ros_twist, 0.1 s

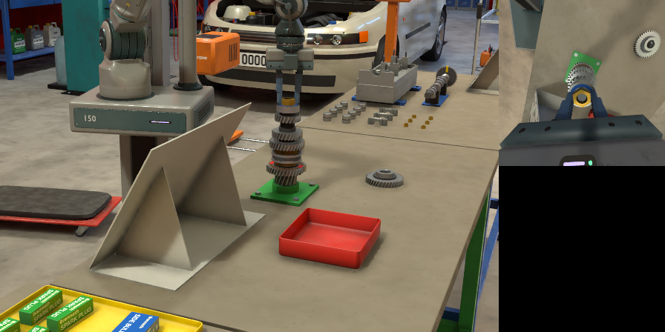R 296 490 1046, -1 0 -100, -20 98 0, 31. Base. Camera 2010 658 1420, -94 -14 -30, -15 99 1

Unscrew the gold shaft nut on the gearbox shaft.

twist: {linear: {x: 0.000, y: 0.000, z: 0.000}, angular: {x: 0.02, y: 0.00, z: 1.05}}
gripper: {position: 0.000}
cmd_vel: {linear: {x: 0.000, y: 0.000}, angular: {z: 0.00}}
